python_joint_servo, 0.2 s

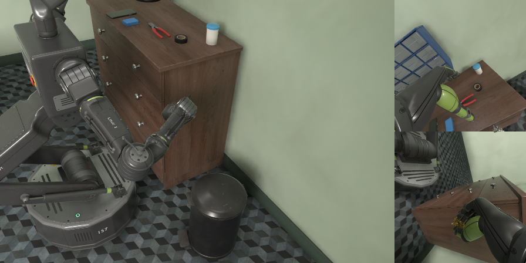R joints 13 68 -22 116 103 -62 -96, 384 -245 630, 45 17 -88, -35 94 0, 17, tips 15 30 124, 21 62 125, 4 60 125, -12 58 122, -28 58 109. L joints 133 29 -69 82 90 -103 57, 436 105 1142, 13 -14 -98, -99 4 -14, 96, tips 15 12 123, 21 -106 124, 4 -106 125, -13 -107 122, -28 -104 102. Torso joints 160. Camera -146 -1109 1465, 45 61 -65, 83 -55 6
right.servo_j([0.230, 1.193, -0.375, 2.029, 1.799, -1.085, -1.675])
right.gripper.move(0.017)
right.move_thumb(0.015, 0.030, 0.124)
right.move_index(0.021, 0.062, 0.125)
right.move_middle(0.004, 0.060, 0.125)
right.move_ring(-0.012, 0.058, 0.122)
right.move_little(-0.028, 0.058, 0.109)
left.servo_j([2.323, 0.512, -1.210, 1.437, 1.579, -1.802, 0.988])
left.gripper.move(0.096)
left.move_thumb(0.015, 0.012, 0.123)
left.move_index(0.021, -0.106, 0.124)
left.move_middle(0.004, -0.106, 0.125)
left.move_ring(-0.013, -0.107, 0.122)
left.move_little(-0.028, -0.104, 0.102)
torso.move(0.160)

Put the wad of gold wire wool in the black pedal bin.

right.servo_j([0.086, 1.195, -0.435, 2.035, 1.612, -0.924, -1.726])
right.gripper.move(0.002)
right.move_thumb(0.014, 0.050, 0.117)
right.move_index(0.020, 0.051, 0.122)
right.move_middle(0.004, 0.056, 0.123)
right.move_ring(-0.012, 0.055, 0.120)
left.servo_j([2.323, 0.512, -1.210, 1.438, 1.579, -1.802, 0.989])
